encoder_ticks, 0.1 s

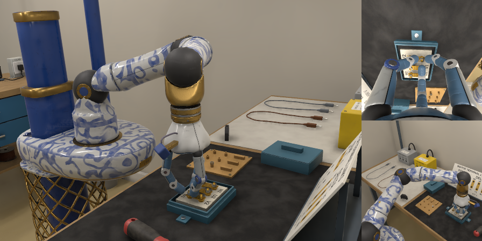R joints -23 72 -90 88 72 90 143, 540 -184 49, 0 0 -100, -89 45 0, 17, tips 0 -16 147, 14 8 146, -14 9 146. Torso joints 425. Base. Camera 900 -715 402, -55 78 -31, 83 56 -5
1781,2867,1027,3048,2867,3074,3670,17,0,-16,147,14,8,146,-14,9,146,425,0,0,2048

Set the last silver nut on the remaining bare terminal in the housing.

1777,2854,1022,3044,2855,3080,3630,19,0,-17,147,16,9,146,-14,9,146,425,0,0,2048
